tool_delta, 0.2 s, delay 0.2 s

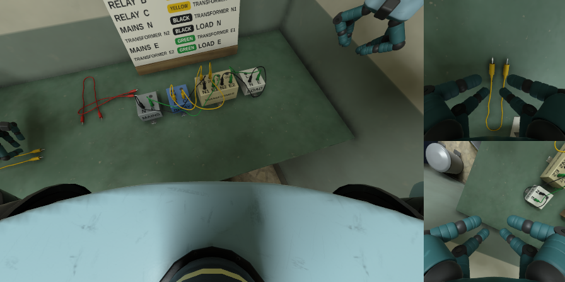R 333 267 349, 0 100 0, -73 0 68, 33, tips 19 -24 109, 19 24 109, -19 17 131, -19 -17 131. L -678 531 192, 1 100 -1, 31 -1 -95, 32, tips 19 24 109, 19 -24 109, -19 -17 131, -19 16 131. Base. Head 0 68. Camera 592, 0 93 38, 100 0 0

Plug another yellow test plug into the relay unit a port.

R500499500i500500500m500500500r500500500 L497501522501499500499t500500500i500500500r500500500 B500500500 E500500
